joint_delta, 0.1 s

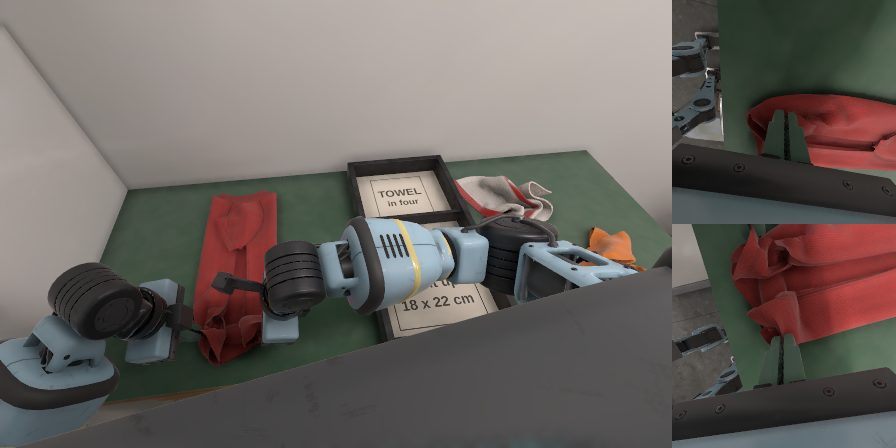R joints 68 17 -82 112 46 -82 8, 353 42 862, 16 28 -94, 98 -16 12, 3. L joints 31 30 -31 122 40 -105 129, 370 177 854, 10 -17 -98, 98 -13 12, 3. Torso joints 484. Base. Head -15 52. Camera 130 -19 1399, 59 -16 -79, -26 -97 0

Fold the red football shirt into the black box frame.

R492500497493503508496502 L501499500500500499500503 B500500500
